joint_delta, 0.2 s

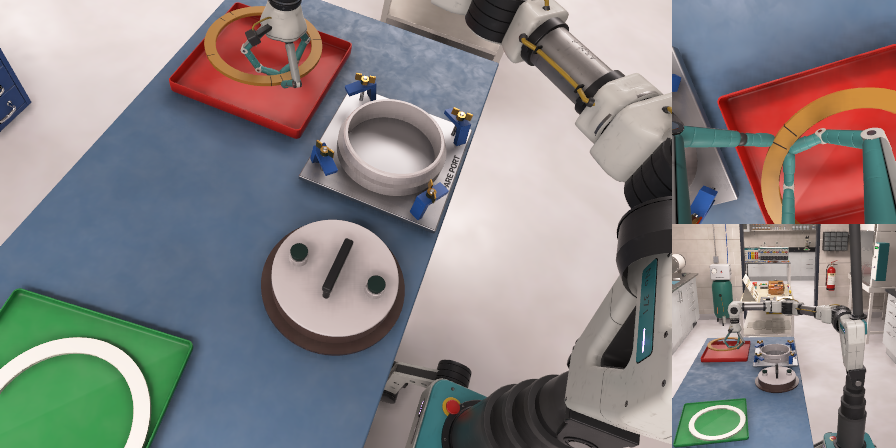R joints 95 46 -85 52 -92 91 -128, 704 -385 37, 1 2 -100, 69 -72 -1, 15, tips 0 -19 164, 5 10 163, -6 11 163. Torso joints 261. Base. Camera 374 324 794, 11 -51 -85, -92 -38 10

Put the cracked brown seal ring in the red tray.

R499501500504498496503485t500519490i491488491m510487491 B500500500
